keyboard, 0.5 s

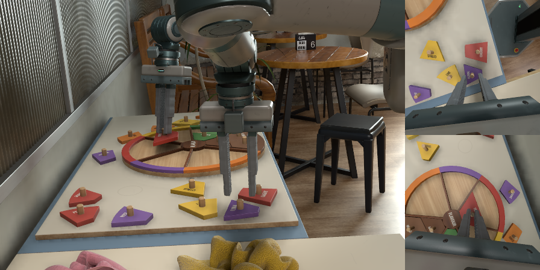R -123 359 1261, -10 98 -20, -88 0 48, 12. L 49 374 874, 0 100 0, 98 -1 -21, 35. Base. Camera 1198, -2 29 96, 100 6 0

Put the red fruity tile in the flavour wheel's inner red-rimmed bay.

R> d1 f19 x12 L> f18 w1
